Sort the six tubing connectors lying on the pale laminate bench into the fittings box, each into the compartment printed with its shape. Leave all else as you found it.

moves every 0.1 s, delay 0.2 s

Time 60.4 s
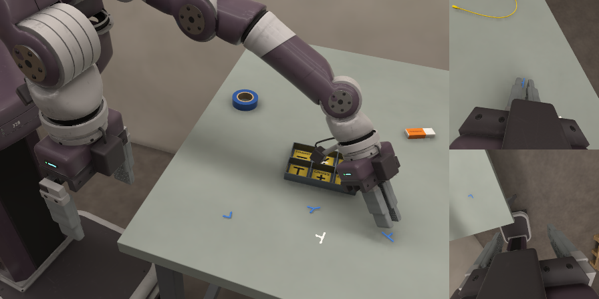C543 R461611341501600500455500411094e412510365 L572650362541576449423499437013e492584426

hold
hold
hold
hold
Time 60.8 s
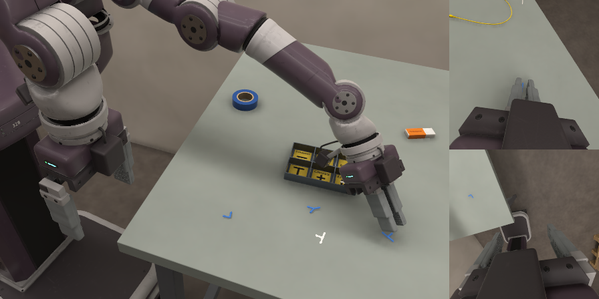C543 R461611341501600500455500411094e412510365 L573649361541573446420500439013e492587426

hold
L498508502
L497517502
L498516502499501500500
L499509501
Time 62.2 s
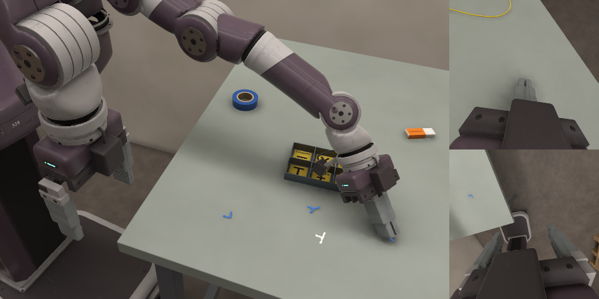C543 R461611341501600500455500411094e412510365 L573655361541572444420499440003e492593427

L494478507500494504500
L485471516502491506500
L476473525504488508500
L469482532507487508500
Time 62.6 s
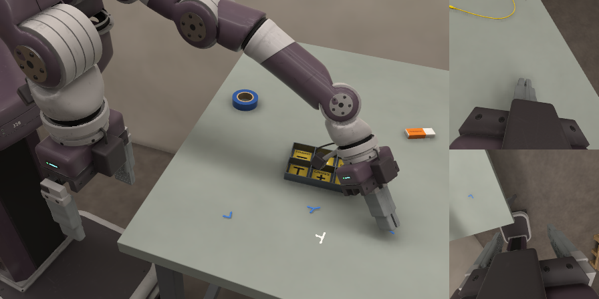C543 R461611341501600500455500411094e412510365 L572650363542574447424496435003e491586427

L466492535509486508500
L466497536509485508500
L466499537509485507500
L466500537509485506500
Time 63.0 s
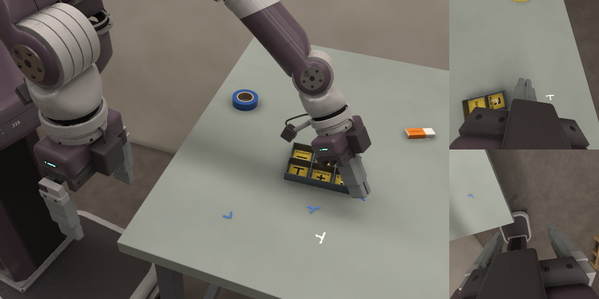C543 R461611341501600500455500411094e412510365 L559644376543582462439496421003e485562429

L467500537509484505500
L469503534508484505500
L472505531507485504500
L480504523505488502500
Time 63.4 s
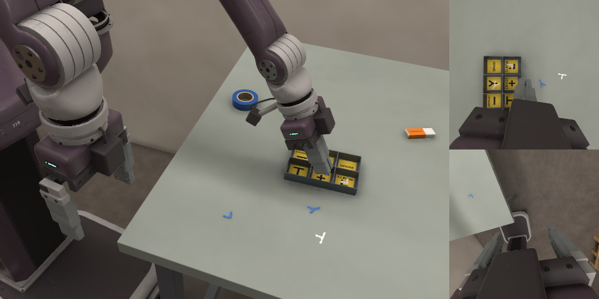C543 R461611341501600500455500411094e412510365 L546645392542589482458501409003e478548430

L487501515504492501500
L493500508
L498499503501498500500
hold
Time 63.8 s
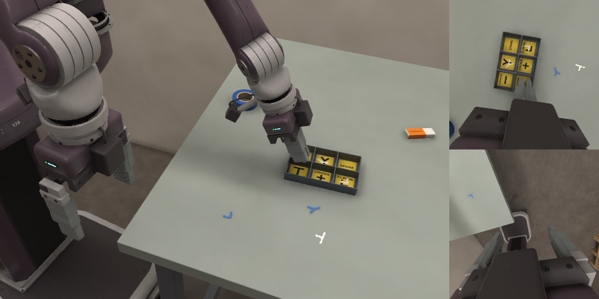C543 R461611341501600500455500411094e412510365 L538646400541591494472506404003e473546432

L499499500500500500500
hold
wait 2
L499505500
L499511499500501501500
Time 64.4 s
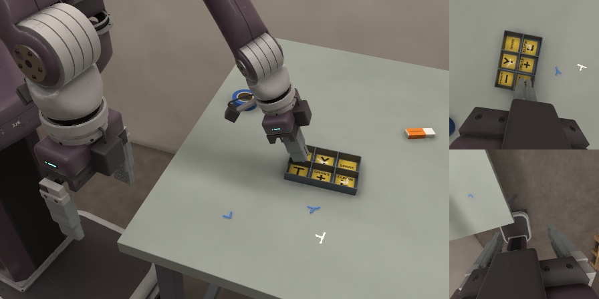C543 R461611341501600500455500411094e412510365 L538646400541591494473506404003e473546432

L499514499
L500514500
L499511501
L499506501499500499510
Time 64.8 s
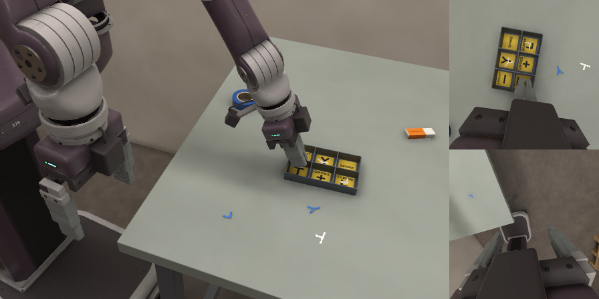C543 R461611341501600500455500411094e412510365 L538650400540592494472506404003e474549431

hold
L499499500500500500500
L499499500
L499498500
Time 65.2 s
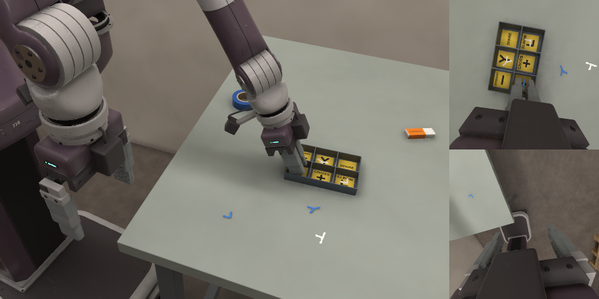C543 R461611341501600500455500411094e412510365 L538654400540591494472506404013e475551431

L499487501
L498476499
L489478493500499503500
L478488485501498507517
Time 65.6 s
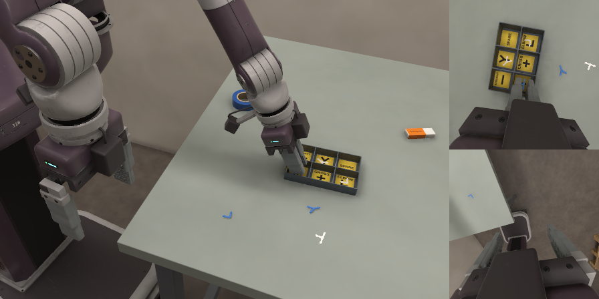C543 R461611341501600500455500411094e412510365 L538652400540591494472506404013e474550431

L467496476501498512500
L458500469501498515500
L455503466501498515500
L454507465501497515500
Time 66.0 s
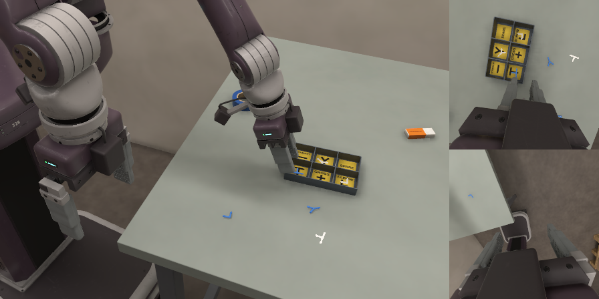C543 R461611341501600500455500411094e412510365 L530646394532595495473504404030e471544428

L456512468501497515500
L460515472502498514500
L471512480501499511500
L481507487500499508500
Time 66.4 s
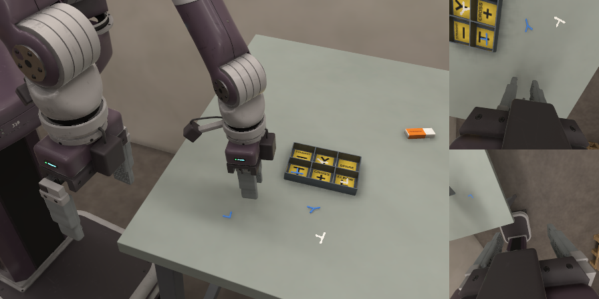C543 R461611341501600500455500411094e412510365 L511649379511599498477501403030e468547419

L491502494
hold
hold
hold
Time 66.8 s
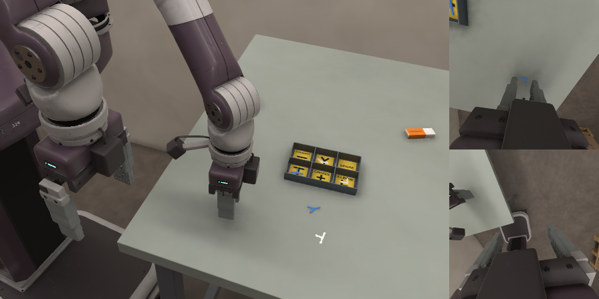C543 R461611341501600500455500411094e412510365 L502653373500600500478500402030e468551414

hold
hold
L499507501500500500493
L498514502
L498513502501500499500
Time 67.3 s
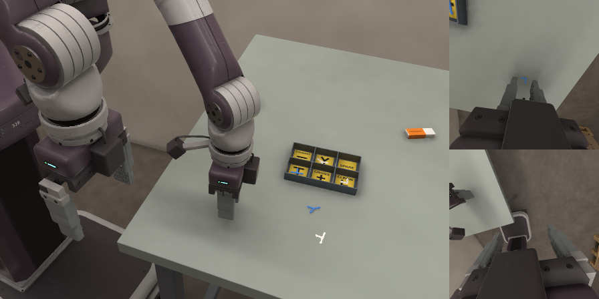C543 R461611341501600500455500411094e412510365 L502653373500600500478499403030e468551414

L499508501
L500503500
hold
hold
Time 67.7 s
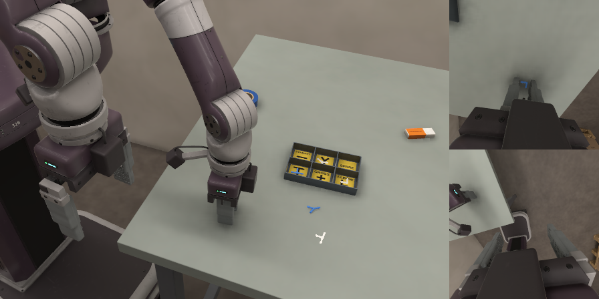C543 R461611341501600500455500411094e412510365 L502658373500600501478501402022e468554413

L500500501500500500477
hold
hold
hold
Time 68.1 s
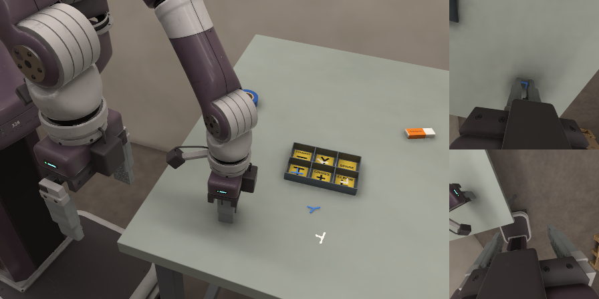C543 R461611341501600500455500411094e412510365 L502658373500600501478501402014e468555413

L500498501
L503489502499500499500
L508479504499501498500
L521473509499501497500
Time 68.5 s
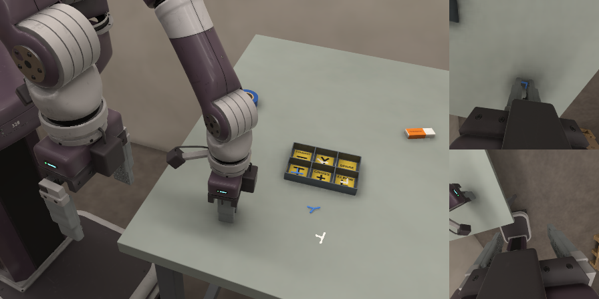C543 R461611341501600500455500411094e412510365 L502657373500600501478501402014e469554413

L535475514499501496500
L545485517499501495500
L551494518499502495500
L553498519499502495500
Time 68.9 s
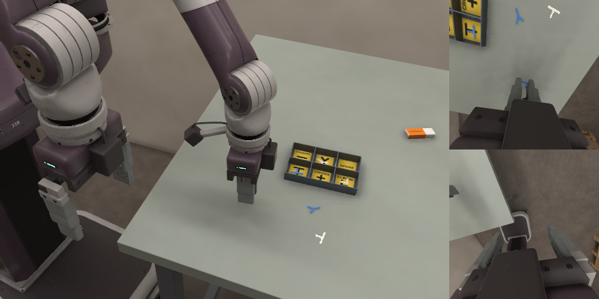C543 R461611341501600500455500411094e412510365 L513647377505600498476499403014e470549417

L553499519499502495500
L553500520499501494500
L552501519499501494500
L549503518499502494500
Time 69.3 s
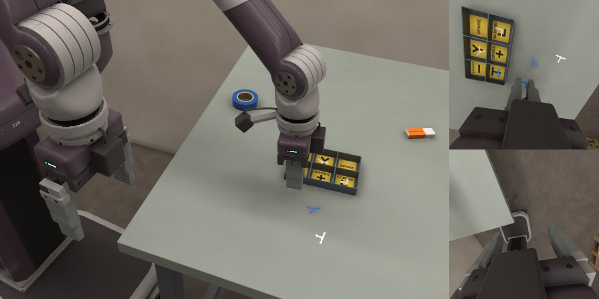C543 R461611341501600500455500411094e412510365 L536647385511599497473500404014e480554422

L545506516499502494500
L533505512499501495500
L520502507
L509500503499500498500
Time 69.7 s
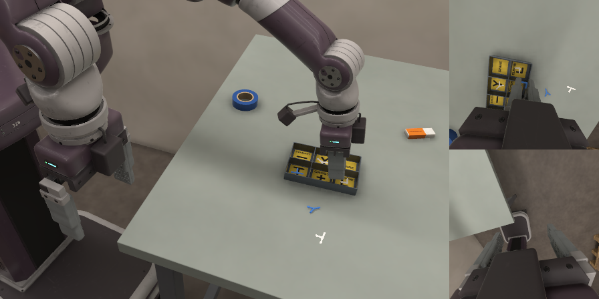C543 R461611341501600500455500411094e412510365 L556649392518598495471500404014e489565427

hold
hold
L498499500
hold
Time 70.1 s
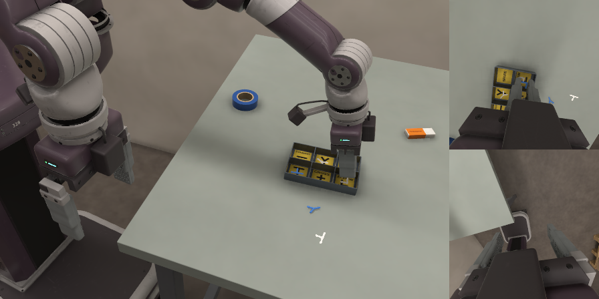C543 R461611341501600500455500411094e412510365 L560649393520598494471500404014e492569428

hold
L499503500
L499508499
L499511499
L499511500
L499509501
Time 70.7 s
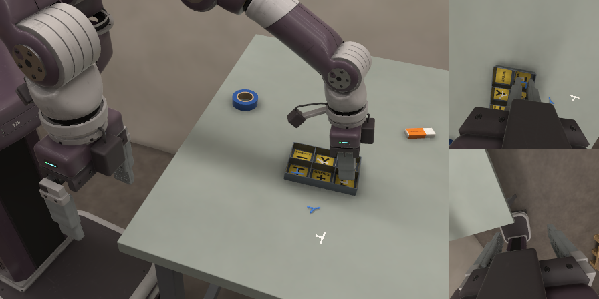C543 R461611341501600500455500411094e412510365 L560651393520598494471500404014e492570428

L499505501500501500510
L499501500500501500503
hold
hold
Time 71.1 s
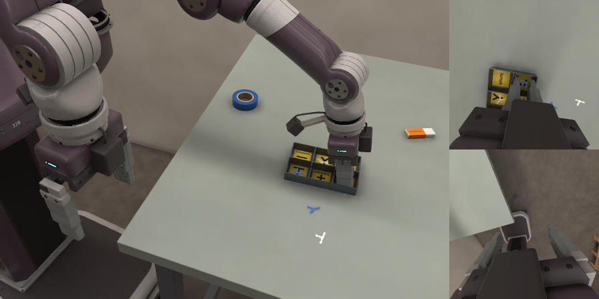C543 R461611341501600500455500411094e412510365 L560655393520598494471500404024e492573428

L499497501
L499486501
Re501501498 L498475499e499480500
L495476491498501497500e494474497
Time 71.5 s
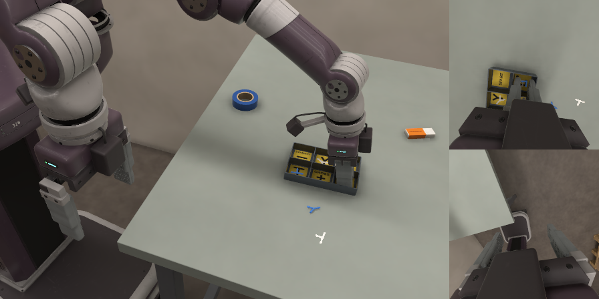C543 R461611341501600500455500411094e412510365 L560655393519598494470500404017e492573428

L490484481497503493497e489475493
L484492470496505491500
L480496462496505491500
L479499459495505490500
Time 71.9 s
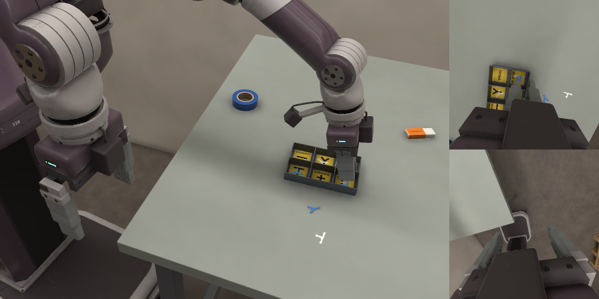C543 R461611341501600500455500411094e412510365 L558647389524597491469499405014e489563426

L480501459495505489500
L481505462496505489500
L482508465496505490500
L487507475497504493500
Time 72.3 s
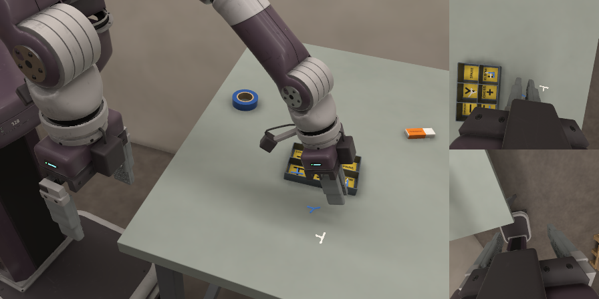C543 R461611341501600500455500411094e412510364 L550646372537591483462499408014e482559419

L491503485498502496500
L496500494499501498500
hold
L499499501
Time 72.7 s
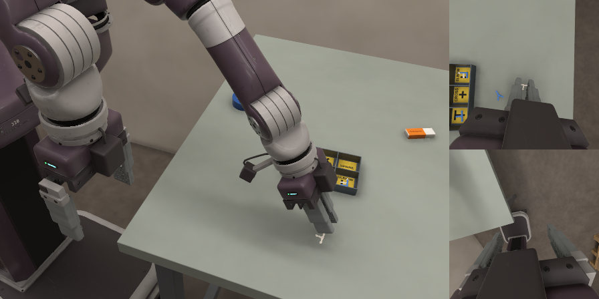C543 R461611341501600500455500411094e412510364 L544649361546586478457500410014e476561414

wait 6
L500499501
hold
L500499501
hold
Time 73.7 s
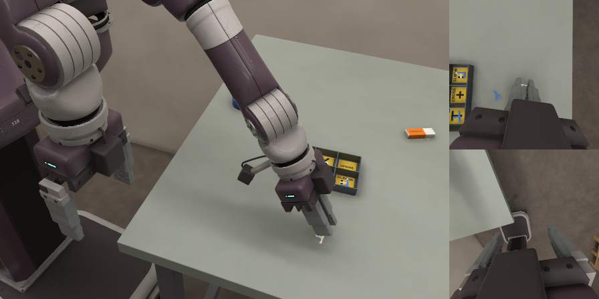C543 R461611341501600500455500411094e412510364 L544649360546586477456500410014e476562414

hold
L500510502500499499500
L500519503
L500518502499499499500
L500509501
L499503501
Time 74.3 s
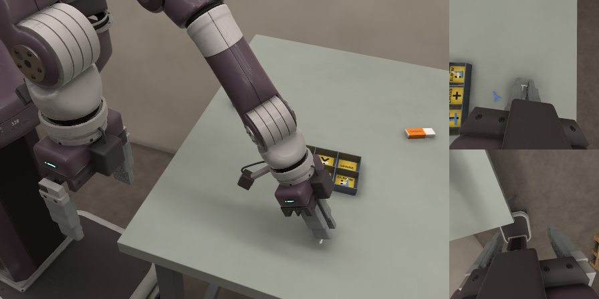C543 R461611341501600500455500411094e412510364 L545654360547585478457500410014e477565413

hold
hold
L499501501501500500486
hold
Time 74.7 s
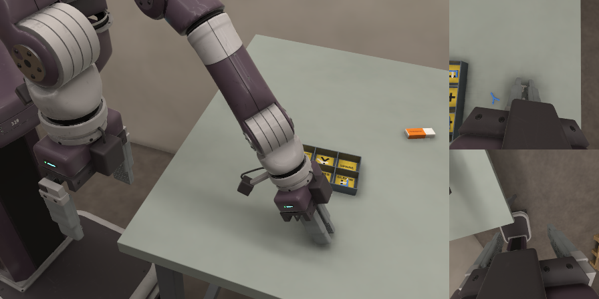C543 R461611341501600500455500411094e412509364 L545656360548585477458500409013e477567413

hold
hold
L499499502
L499490505500499501500
L498479509500498501500
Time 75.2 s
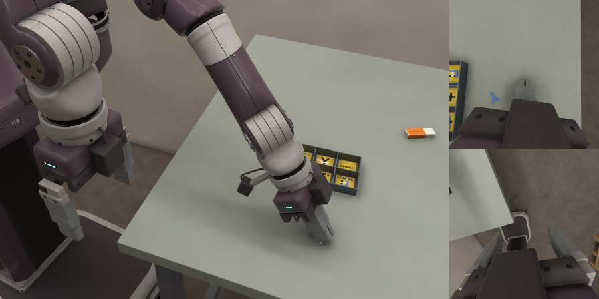C543 R461611341501600500455500411094e412510364 L545656360548585478458500409002e477567413

L496473519501497502500
L494474532502496503500
L493484541503495503500
L492494544504495504500
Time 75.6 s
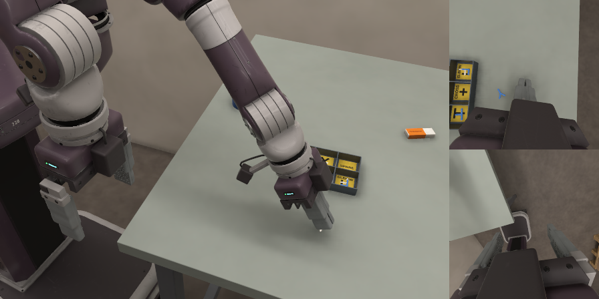C543 R461611341501600500455500411094e412510364 L544649364547586479460500408002e476560416

L492500546505495504500
L492501546505495503500
L492504544504495503500
L493505540503495503500
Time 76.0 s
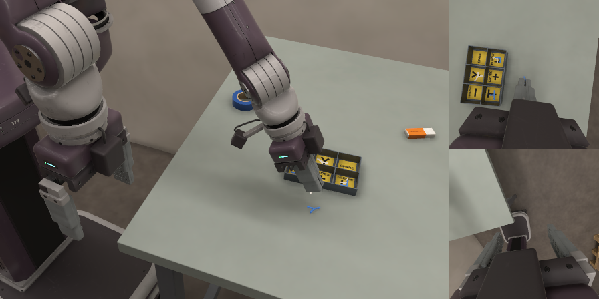C543 R461611341501600500455500411094e412510364 L541645382544589486466503406002e475549424

L494504530503496502500
L496502519502497502500
L498501509
hold
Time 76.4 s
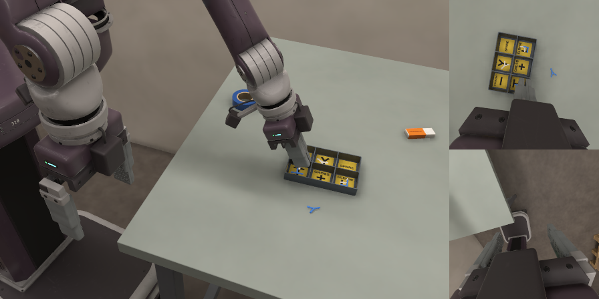C543 R461611341501600500455500411094e412510364 L538647398542591493472506404002e474546430

hold
hold
hold
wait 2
L499499500
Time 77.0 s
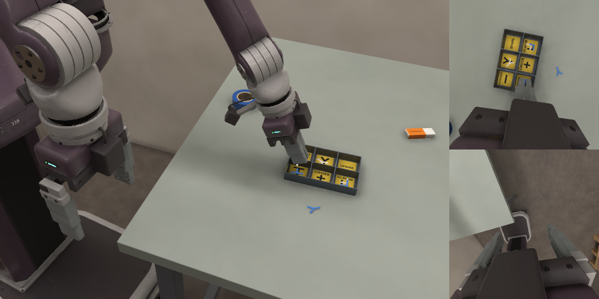C543 R461611341501600500455500411094e412510364 L538648400541591494473506404002e474546431

hold
L499499500
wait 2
L499503500500501500500
L499508500
L499511500
L499512500
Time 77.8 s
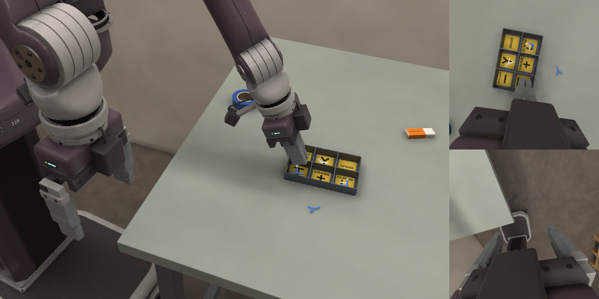C543 R461611341501600500455500411094e412510364 L538649400541591494472506404002e475546430

L499509501
L500505501500501499511
hold
L499498500500500500500
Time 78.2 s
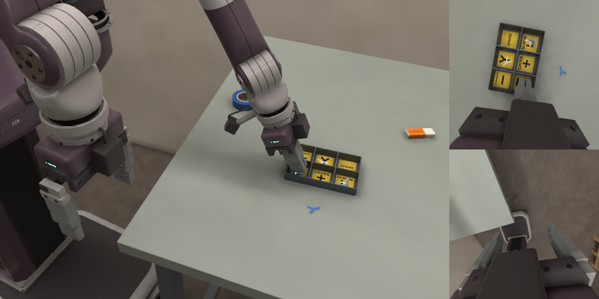C543 R461611341501600500455500411094e412510364 L538654400541591494472506404007e476550430

L499486500
L500475499500499500500
L502477494499494499500
L504486488499488498500
